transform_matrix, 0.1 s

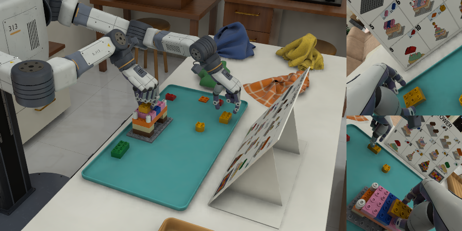R 549 40 110, 0 0 -100, 100 -3 0, 15, tips 16 26 124, 15 66 126, 6 45 62, -10 43 56, -22 42 50. L 769 216 53, 0 0 -100, -100 3 0, 30, tips 15 -16 124, 15 -78 125, 6 -44 74, -10 -40 66, -22 -39 60. Camera 1073 -1005 800, -32 78 -53, 92 39 2
right matrix: 0.030 1.000 -0.002 0.549 1.000 -0.030 0.000 0.040 0.000 -0.002 -1.000 0.110; gripper: 0.015; thumb: 0.016 0.026 0.124; index: 0.015 0.066 0.126; middle: 0.006 0.045 0.062; ring: -0.010 0.043 0.056; little: -0.022 0.042 0.050
left matrix: -0.028 -1.000 -0.001 0.769 -1.000 0.028 0.000 0.216 0.000 0.001 -1.000 0.053; gripper: 0.030; thumb: 0.015 -0.016 0.124; index: 0.015 -0.078 0.125; middle: 0.006 -0.044 0.074; ring: -0.010 -0.040 0.066; little: -0.022 -0.039 0.060

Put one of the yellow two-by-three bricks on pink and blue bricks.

right matrix: 0.030 0.999 0.017 0.547 1.000 -0.030 -0.006 0.040 -0.005 0.017 -1.000 0.100; gripper: 0.000; thumb: 0.017 0.048 0.117; index: 0.019 0.044 0.118; middle: 0.006 0.044 0.063
left matrix: -0.028 -1.000 -0.002 0.770 -1.000 0.028 0.000 0.216 0.000 0.002 -1.000 0.053; ring: -0.010 -0.040 0.065; little: -0.021 -0.039 0.060
